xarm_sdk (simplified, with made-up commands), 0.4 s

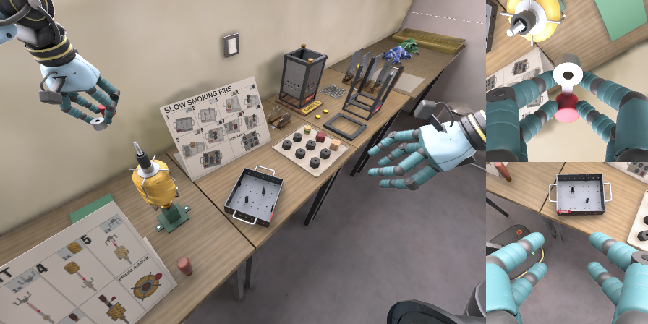R 347 -359 370, 34 48 -81, 82 -58 0, 45, tips 19 -31 131, 19 31 131, -19 31 131, -19 -31 131. L 594 212 420, 19 -2 -98, 11 99 0, 17, tips 18 17 129, 19 -16 130, -19 -17 130, -19 17 130. Base. Head -13 47. Camera 131 -17 689, 67 -15 -73, -22 -98 0
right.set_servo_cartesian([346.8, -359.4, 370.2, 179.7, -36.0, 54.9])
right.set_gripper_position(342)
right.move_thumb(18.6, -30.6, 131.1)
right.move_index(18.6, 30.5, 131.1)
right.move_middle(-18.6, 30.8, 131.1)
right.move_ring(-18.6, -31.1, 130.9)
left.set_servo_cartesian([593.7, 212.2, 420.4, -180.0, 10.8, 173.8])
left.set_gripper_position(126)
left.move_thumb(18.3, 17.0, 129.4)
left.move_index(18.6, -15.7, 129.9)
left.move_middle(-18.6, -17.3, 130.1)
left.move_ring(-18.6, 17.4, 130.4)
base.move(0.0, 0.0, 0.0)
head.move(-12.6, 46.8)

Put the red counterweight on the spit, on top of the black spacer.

right.set_servo_cartesian([346.7, -364.3, 368.8, 179.8, -36.1, 54.8])
right.move_thumb(18.6, -30.9, 131.7)
right.move_index(18.6, 30.9, 131.1)
right.move_middle(-18.6, 31.2, 130.7)
right.move_ring(-18.6, -31.5, 131.3)
left.set_servo_cartesian([593.5, 206.7, 422.2, -180.2, 10.9, 173.7])
left.set_gripper_position(13)
left.move_thumb(18.6, 6.5, 125.8)
left.move_index(18.6, 4.1, 121.0)
left.move_middle(-18.6, 4.7, 120.1)
left.move_ring(-18.6, -5.7, 119.4)
base.move(0.0, 0.4, 0.0)
